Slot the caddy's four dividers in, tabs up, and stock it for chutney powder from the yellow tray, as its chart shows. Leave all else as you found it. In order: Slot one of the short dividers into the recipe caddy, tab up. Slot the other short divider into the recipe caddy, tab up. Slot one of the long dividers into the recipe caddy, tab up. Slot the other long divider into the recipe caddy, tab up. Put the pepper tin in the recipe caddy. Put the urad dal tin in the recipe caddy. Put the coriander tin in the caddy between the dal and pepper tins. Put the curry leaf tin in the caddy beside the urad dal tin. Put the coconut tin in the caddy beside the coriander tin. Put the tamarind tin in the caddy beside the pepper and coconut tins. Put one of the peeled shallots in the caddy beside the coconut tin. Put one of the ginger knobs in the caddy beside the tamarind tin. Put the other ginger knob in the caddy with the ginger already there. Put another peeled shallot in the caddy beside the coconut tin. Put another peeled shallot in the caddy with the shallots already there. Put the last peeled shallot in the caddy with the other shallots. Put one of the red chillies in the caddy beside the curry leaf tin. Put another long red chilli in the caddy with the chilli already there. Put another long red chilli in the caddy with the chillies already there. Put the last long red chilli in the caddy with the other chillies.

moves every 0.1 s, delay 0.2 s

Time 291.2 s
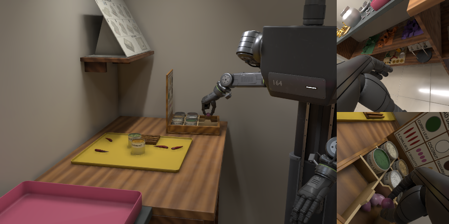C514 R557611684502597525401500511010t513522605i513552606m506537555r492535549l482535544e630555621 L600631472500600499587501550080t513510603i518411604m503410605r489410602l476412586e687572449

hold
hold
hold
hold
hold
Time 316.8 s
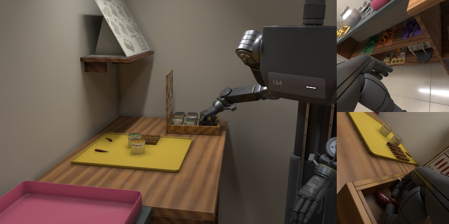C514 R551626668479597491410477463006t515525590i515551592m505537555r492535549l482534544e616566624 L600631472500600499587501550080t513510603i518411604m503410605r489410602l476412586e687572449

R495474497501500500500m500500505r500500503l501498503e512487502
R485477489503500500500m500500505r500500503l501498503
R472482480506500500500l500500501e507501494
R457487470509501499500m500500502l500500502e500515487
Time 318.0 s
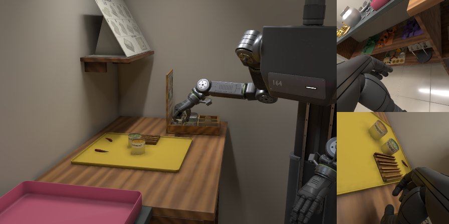C514 R517614651482598512409488461010t514524590i514556592m505537562r492534555l482532549e612570623 L600631472500600499587501550080t513510603i518411604m503410605r489410602l476412586e687572449

R428500483505500500500
R428501484505500500500
R428501485505500500500
R428501485505500500500
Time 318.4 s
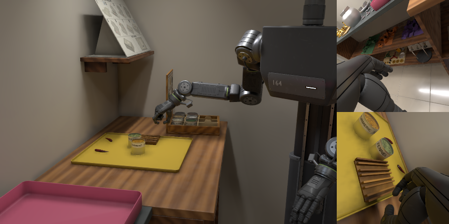C514 R494614646483597518409491460010t514524590i514556592m505537562r492534555l482532549e595573628 L600631472500600499587501550080t513510603i518411604m503410605r489410602l476412586e687572449

R428501485505500500500
R429501485505500500500
R429501485506500500500
R430501486506500500500
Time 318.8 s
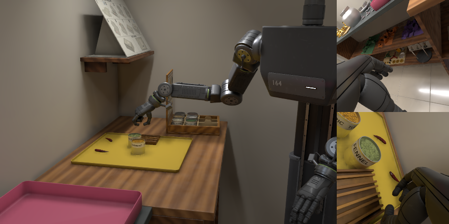C514 R472615642483596523409493460010t514524590i514556592m505537562r492534555l482532549e575573629 L600631472500600499587501550080t513510603i518411604m503410605r489410602l476412586e687572449

R432501486505500500500
R440500488504500500500
R451499491504500500500
R469499495
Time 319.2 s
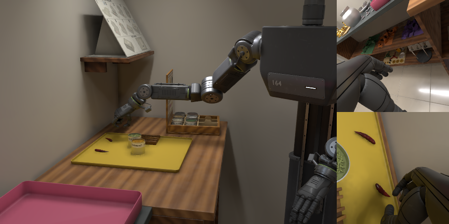C514 R450616637484595528409496459010t514524590i514556592m505537562r492534555l482532549e553570626 L600631472500600499587500550080t513510603i518411604m503410605r489410602l476412586e687572449

hold
R495499499
hold
hold
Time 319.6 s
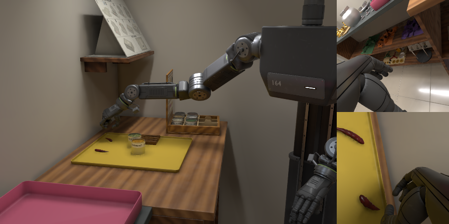C514 R439616636484594530409497459010t514524590i514556592m505537562r492534555l482532549e539566621 L600631472500600500587500550080t513510603i518411604m503410605r489410602l476412586e687572449

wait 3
R502498500
R503498500
R503498500
hold
hold
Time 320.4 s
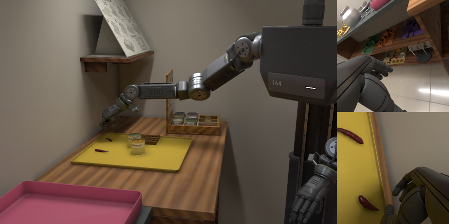C514 R439616636484594530409497459010t514524590i514556592m505537562r492534555l482532549e539566620 L600631472500600499587500550080t513510603i518411604m503410605r489410602l476412586e687572449

hold
R501510501t500496500i500503499
R501521502
R501530502500499500500i500503500
R501531502
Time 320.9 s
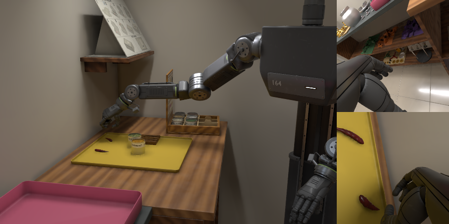C514 R439616636484594530409497459011t514523590i514556592m505537562r492534555l482532549e539566620 L600631472500600499587500550080t513510603i518411604m503410605r489410602l476412586e687572449

R501527501
R501521501
R501515500
R501512500
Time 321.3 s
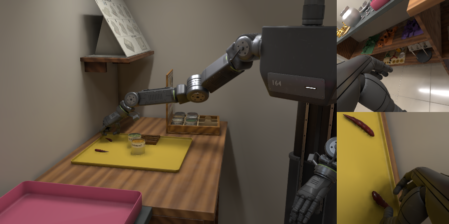C514 R439626636484594530409497459015t514520590i514559592m505537562r492534555l482532549e536567617 L600631472500600499587500550080t513510603i518411604m503410605r489410602l476412586e687572449

hold
R501504499
hold
hold
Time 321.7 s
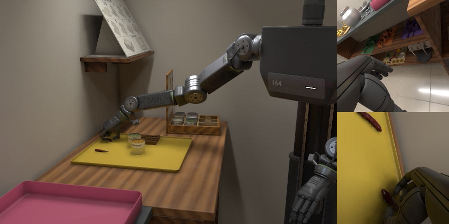C514 R439630637484594530409497459015t514520590i514559592m505537562r492534555l482532549e534568614 L600631472500600499587500550080t513510603i518411604m503410605r489410602l476412586e687572449

hold
Rt500505500i500495500
hold
hold
R501500501i500495500
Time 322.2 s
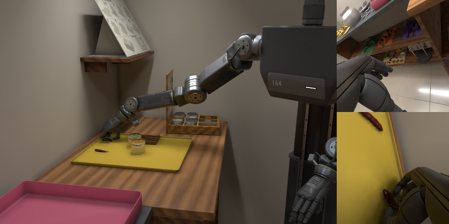C514 R439631636483594530409497459014t514521590i514558592m505537562r492534555l482532549e534568614 L600631472500600500587500550080t513510603i518411604m503410605r489410602l476412586e687572449

hold
Rt500501500i500495500
R502500500t500502500i500495500
Rt500503500i500499500
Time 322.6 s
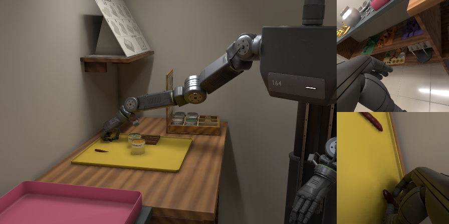C514 R439631636483594530409497459007t514525590i515552591m505537562r492534555l482532549e534568614 L600631472500600500587500550080t513510603i518411604m503410605r489410602l476412586e687572449

R502501500t500500499i500499499
Rt501502498i501497498m500500497r500500498l500501499
Rt501502499l501500498
R501500500i501496499r500500497
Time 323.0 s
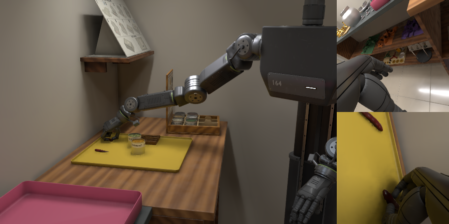C514 R439631636483594530409497459005t514526590i515551591m505537562r492534555l482532549e534568614 L600631472500600500587500550080t513510603i518411604m503410605r489410602l476412586e687572449

Rm500500497l501500498
Rt500503499r500500498l500500498
Ri500496499m500500497r500500498l500500498
Rm500500497r500500498
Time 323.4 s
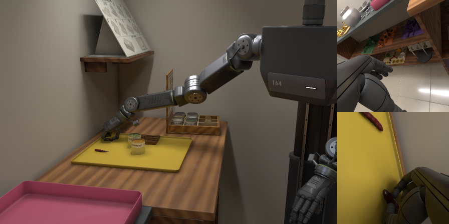C514 R439631636483594530409497459005t515526590i516550591m505537558r492534552l483533547e534568614 L600631472500600500587500550080t513510603i518411604m503410605r489410602l476412586e687572449

hold
R502494501t501503499r499501498l500501499
R505486501
R517480503
